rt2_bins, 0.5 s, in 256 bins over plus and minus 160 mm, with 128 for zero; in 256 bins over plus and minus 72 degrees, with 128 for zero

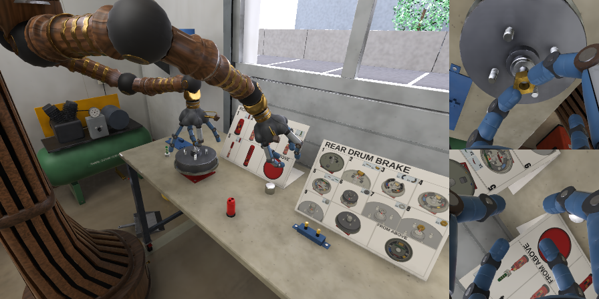R 663 -727 222, 42 -35 -84, 1 93 -38, 68, tips 0 -44 179, 44 0 178, 0 44 179, -43 0 178. L 544 -320 161, 0 0 -100, -30 -95 0, 18, tips 0 20 162, 116 0 177, 0 -18 161, -116 0 177. Base. Camera -39 -1125 653, 61 64 -47, 72 -69 0

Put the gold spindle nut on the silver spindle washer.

0 128 128 128 128 128 128 166 128 128 128 128 128 128 128 128 128 128 128 128 129 129 120 128 128 138 250 128 128 128 128 128 128 128 128 128 128 128 128 128 128 128
